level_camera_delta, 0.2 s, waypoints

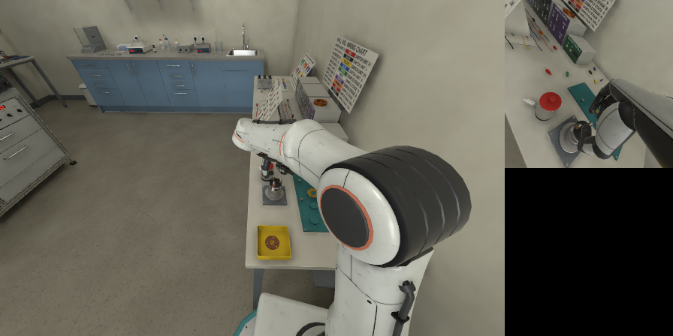R 106 551 561, 3 100 3, 89 -4 45, 16, tips 24 40 155, 24 93 157, 9 61 105, -14 57 93, -31 55 85. Camera 682, 0 68 73, 100 0 0

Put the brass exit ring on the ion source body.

R525479498499508500499t500501500i500500500m500500500r500500500l500500500
